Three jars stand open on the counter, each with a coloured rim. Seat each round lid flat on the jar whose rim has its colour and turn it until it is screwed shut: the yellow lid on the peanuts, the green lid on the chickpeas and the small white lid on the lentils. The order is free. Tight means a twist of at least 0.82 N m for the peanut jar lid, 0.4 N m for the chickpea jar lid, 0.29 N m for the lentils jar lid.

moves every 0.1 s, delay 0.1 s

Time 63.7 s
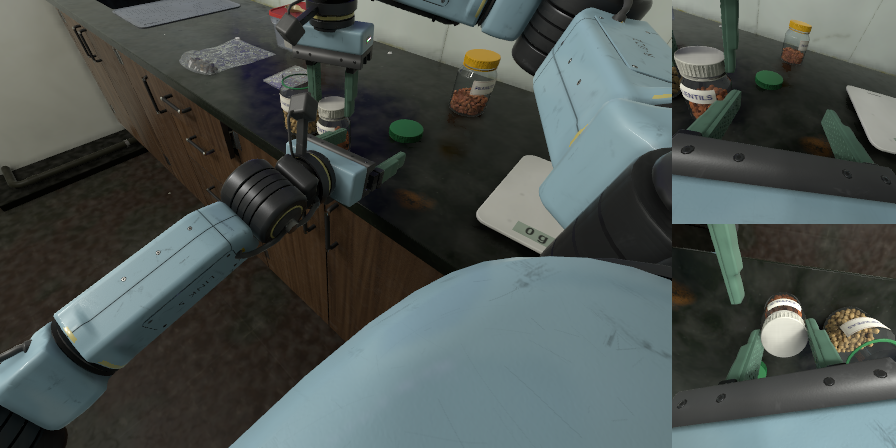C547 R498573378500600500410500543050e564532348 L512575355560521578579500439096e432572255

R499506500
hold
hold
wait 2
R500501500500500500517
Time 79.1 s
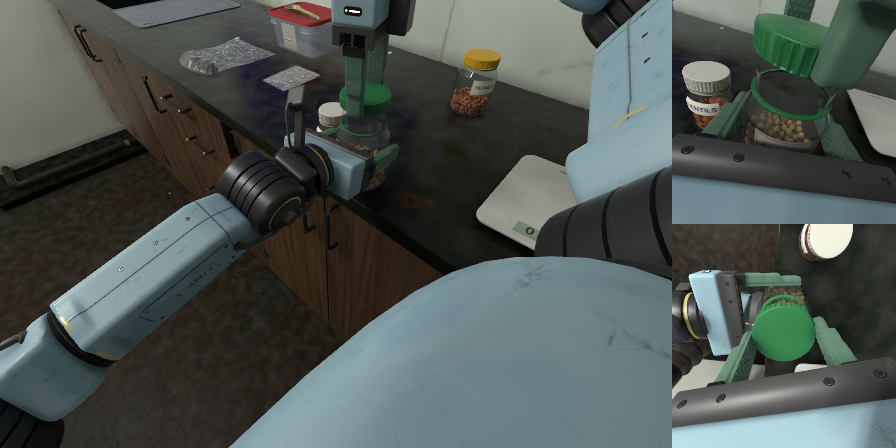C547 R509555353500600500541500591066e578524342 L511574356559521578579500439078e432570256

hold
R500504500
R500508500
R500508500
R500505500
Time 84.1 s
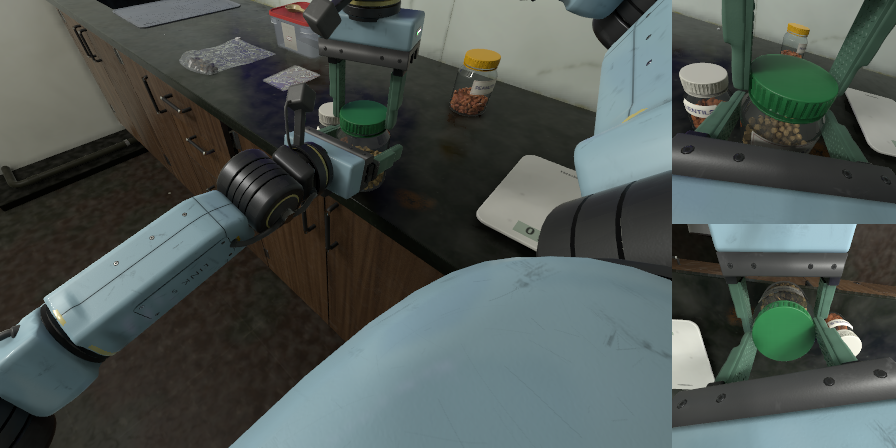C547 R509562353500600500410500544066e580523341 L512573356561520577578500438094e431569256

hold
L499501501
R500498500
R500494500
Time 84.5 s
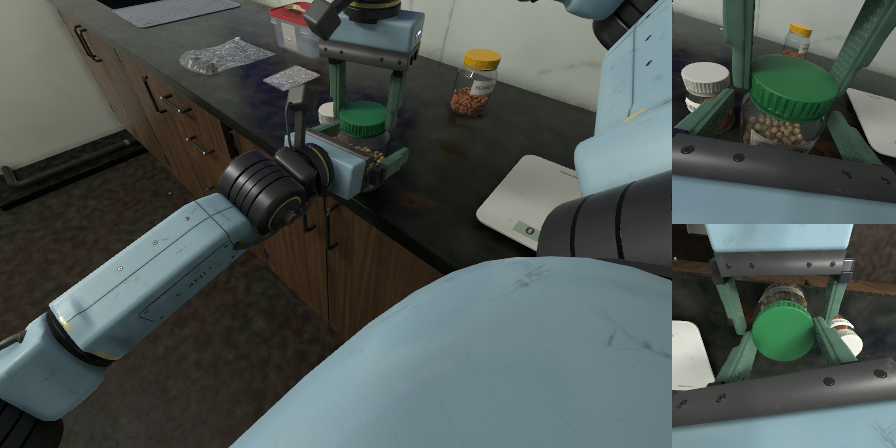C547 R509562353500600500410500544066e580523341 L512574356560521577579500439110e432570256

R500487500
R500476500
R500466500
R499458502
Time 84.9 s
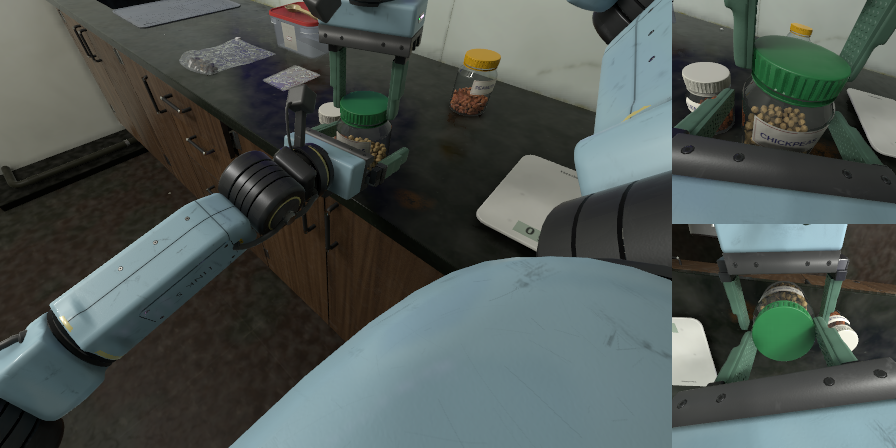C547 R509557353500600500410500544066e579522341 L511574356560521578579500439110e432570256

R497454506
R491460516
R485470528
R478484541e471477504
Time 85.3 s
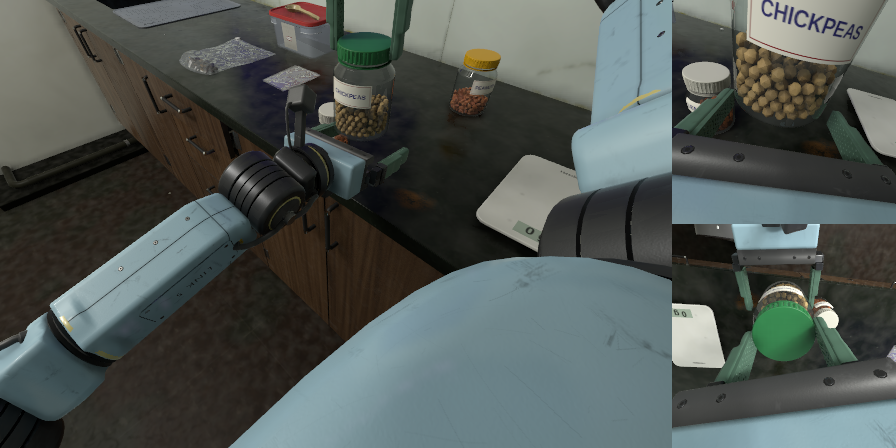C547 R507539357500600500410500544066e573514342 L511574356560521578579501439110e432570256

R472494550e465477504
R470498555e458483505
R470500556
R473502551
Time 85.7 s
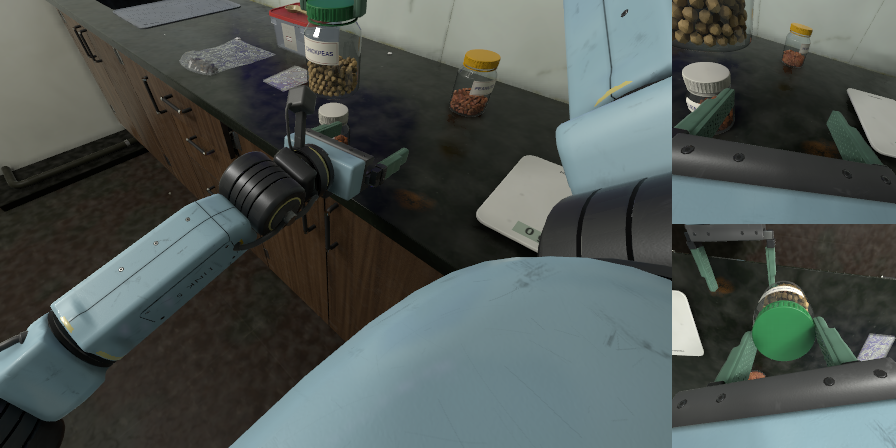C547 R496534377500600499410501544066e557506344 L511574356560521578579501439110e432570256

R476503545
R479510539
R482523533
R488537524500500500500
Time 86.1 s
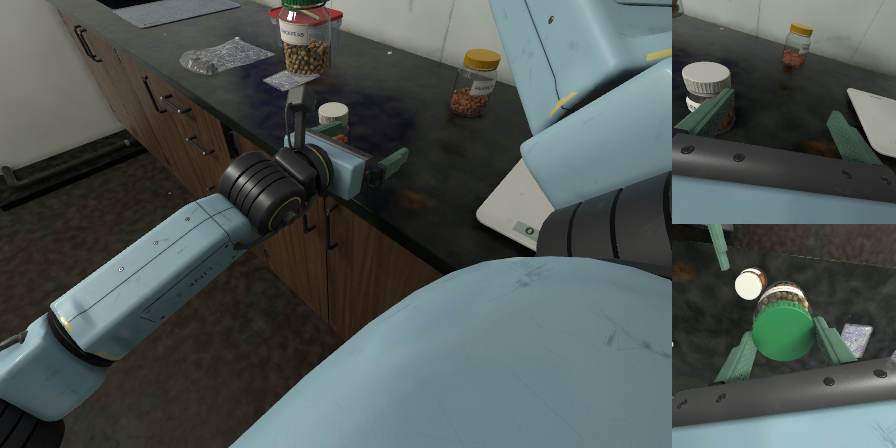C547 R486536396500600500410500544066e535505345 L511574356560521578579501439110e432570256

R494550513
R498554505
R500549501
R500538500
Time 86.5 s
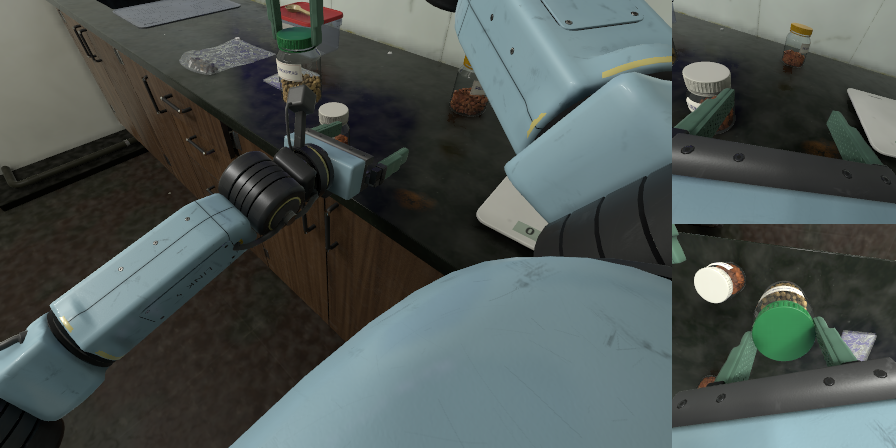C547 R483556403500600500410500544066e531514348 L511574356560521578579500439110e432570256

R500526500
R500515500
R500508499
R500504499
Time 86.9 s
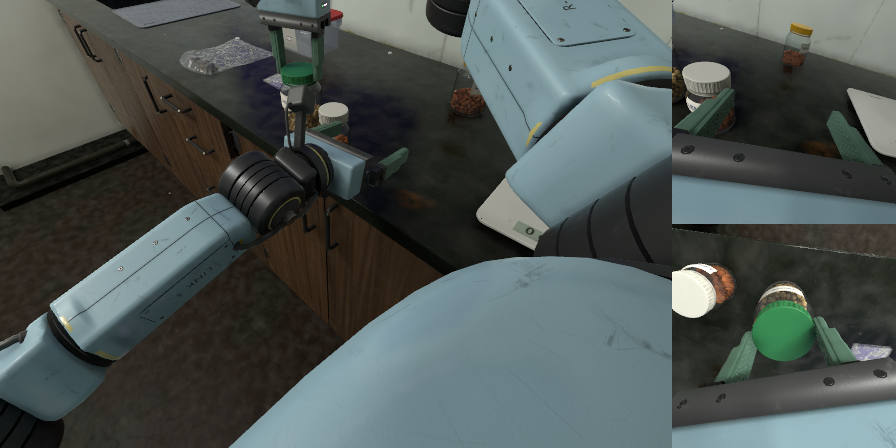C547 R483568403500600500410500544066e535519350 L511574356560521578579500439110e432570256

hold
R500503500
hold
hold
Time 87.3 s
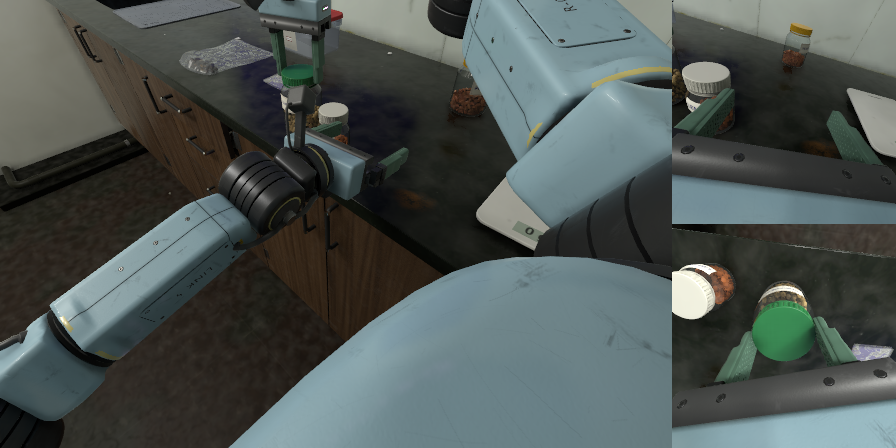C547 R483569403500600500410500544066e535519350 L511574356560521578579501439110e432570256

R500504500500499500518
hold
R500502500
hold
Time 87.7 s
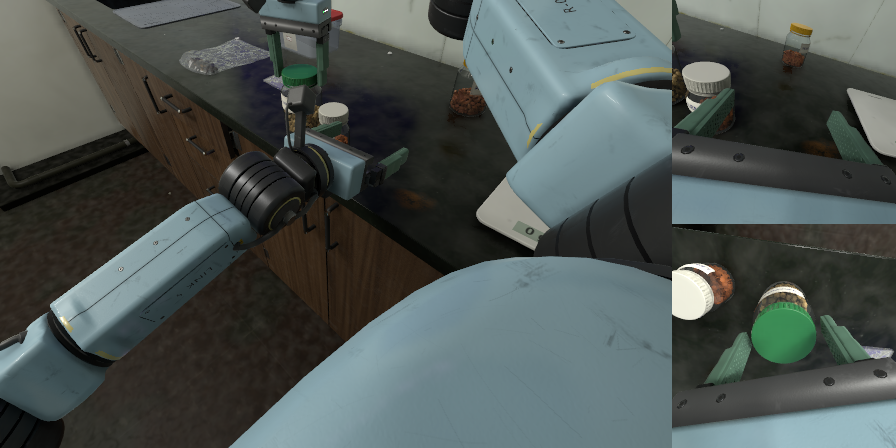C547 R483570403500600500410500544084e535520350 L511574356560521578579500439110e432570256

R500497499 L498498497
R500492500 L494493492
R500483500 L489486485
R499471500 L483479478
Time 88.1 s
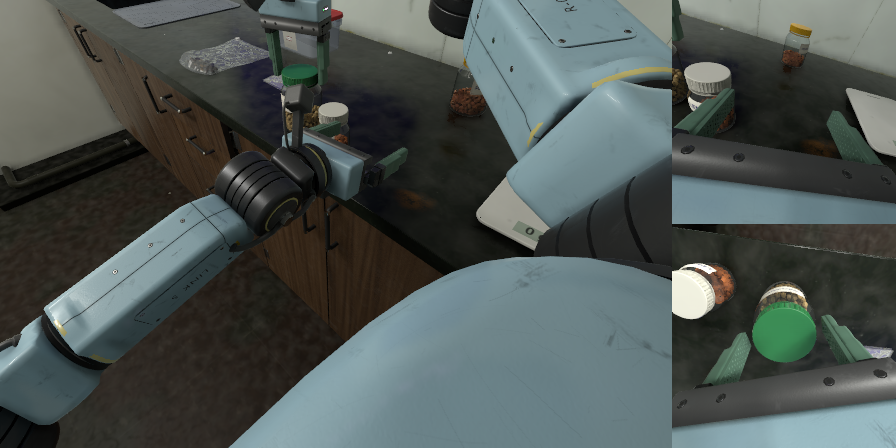C548 R483568403500600500410500544084e535519350 L510572355560521578579500439110e431571255

R500462500 L481477476
R500457500 L485482480
R500461500 L491489487e486496495
R500472500 L496495495
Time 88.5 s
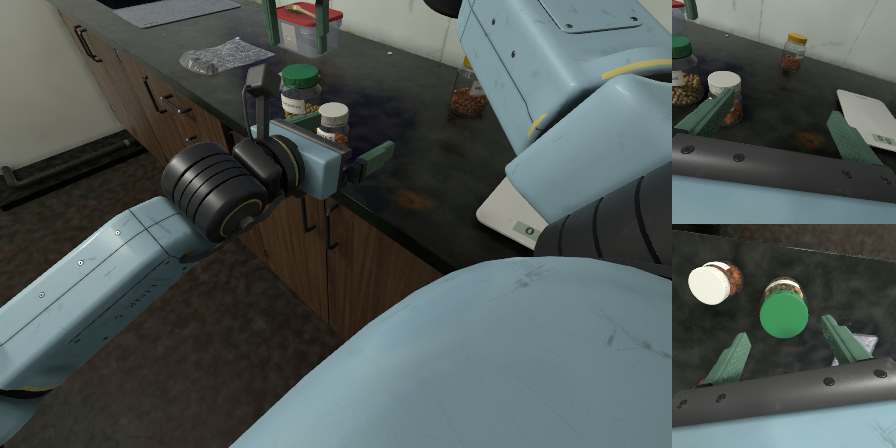C547 R483553403500600500410500544084e531513348 L503564346559521578579500439110e422572250

R500484500
R501493500
hold
hold
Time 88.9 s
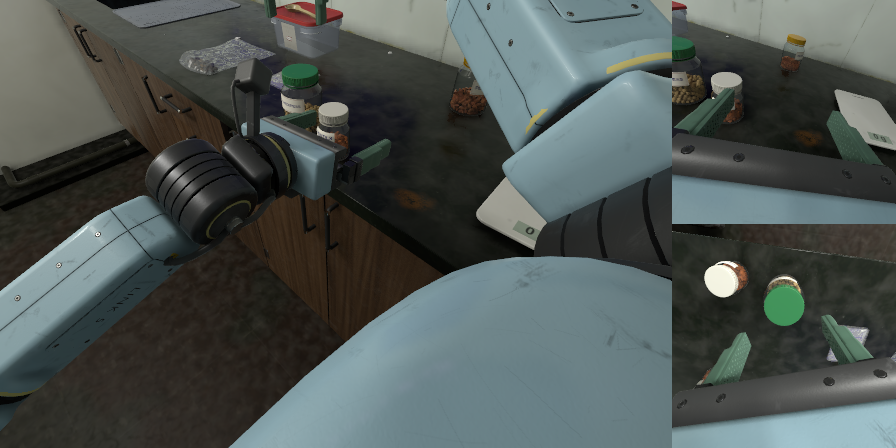C547 R483545403500600500410500544084e527509346 L502562344560521578579500439110e420571250

hold
hold
hold
R500501501
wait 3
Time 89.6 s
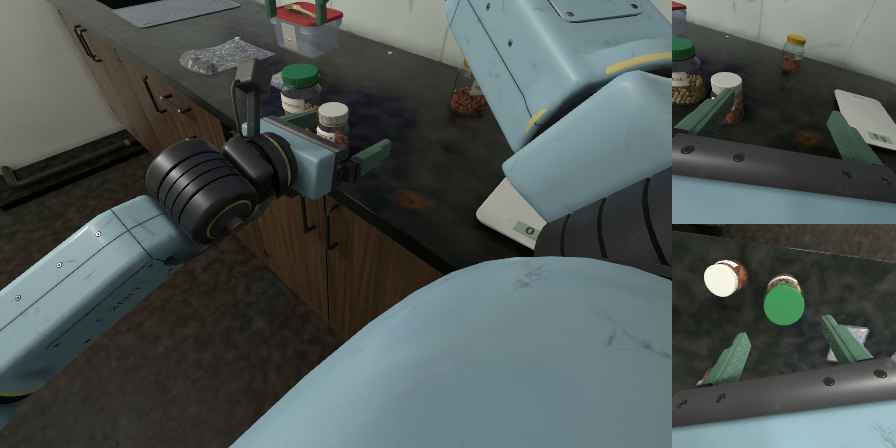C547 R483545403500600500410500544084e527510346 L502562344560521578579500439110e420571250

hold
hold
hold
hold
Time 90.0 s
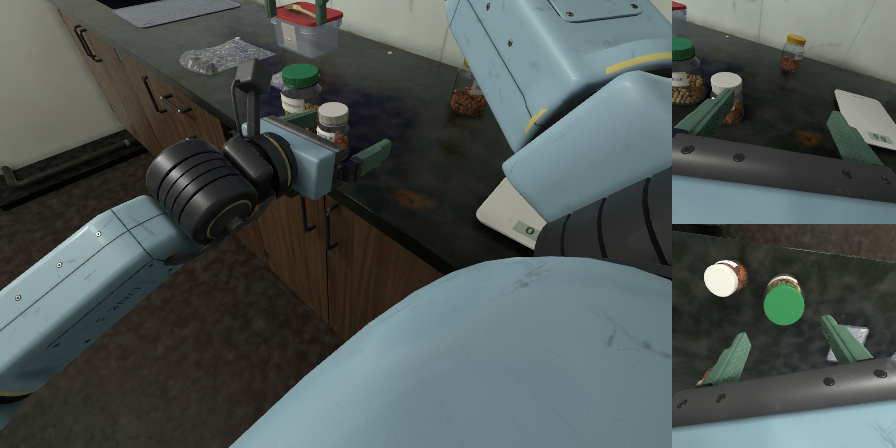C547 R483545403500600500410500544084e527510346 L502562344560521578579500439110e420571250

hold
hold
hold
hold
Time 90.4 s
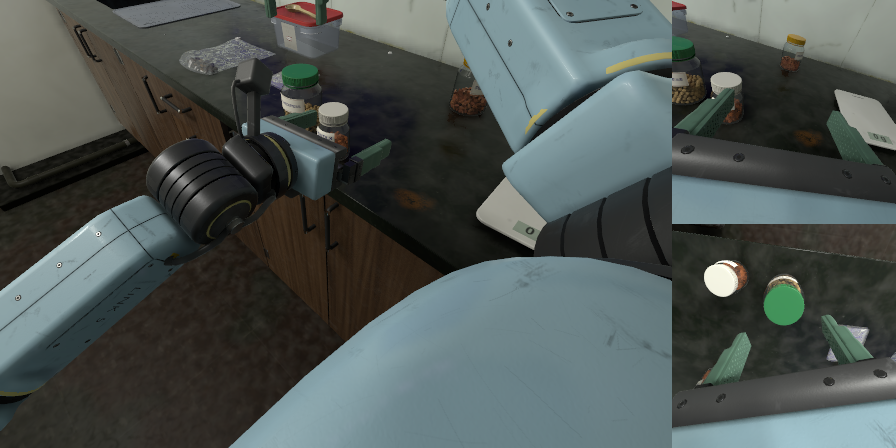C547 R483545403500600500410500544084e527510346 L502562344560521578579500439110e420571250

done
